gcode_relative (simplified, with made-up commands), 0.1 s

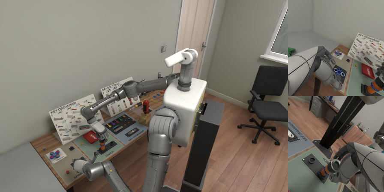R 563 61 126, 0 1 -100, -100 8 0, 51, tips 13 17 134, 25 85 135, 7 85 135, -11 43 71. L 527 285 150, 32 -69 -65, -91 -42 0, 24, tips 15 -23 122, 17 -79 124, 7 -47 80, -11 -43 71. Base. Camera -114 878 1152, 34 -77 -53, -90 -43 5

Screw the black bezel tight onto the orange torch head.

T1 G91 G1 X0.4 Y0.0 Z0.5 A0.0 B0.0 C0.0 S42.7
T1 M100 (thumb) 1.0 2.0 0.0
T1 M100 (index) 0.0 -2.0 0.0
T1 M100 (middle) 0.0 -1.0 0.0
